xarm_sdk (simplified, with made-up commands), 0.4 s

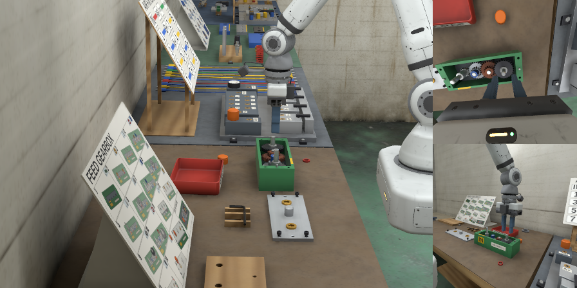R 432 -134 108, 0 0 -100, 3 -100 0, 29. Base. Camera 408 1660 672, 9 -94 -33, -99 -10 1
arm.set_servo_cartesian([431.6, -134.2, 108.1, 179.9, 0.2, 1.7])
arm.set_gripper_position(228)
base.move(0.0, 0.0, 0.0)

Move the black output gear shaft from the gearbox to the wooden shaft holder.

arm.set_servo_cartesian([436.1, -131.5, 102.3, 179.9, 0.0, 5.0])
base.move(-0.1, 0.0, 0.0)
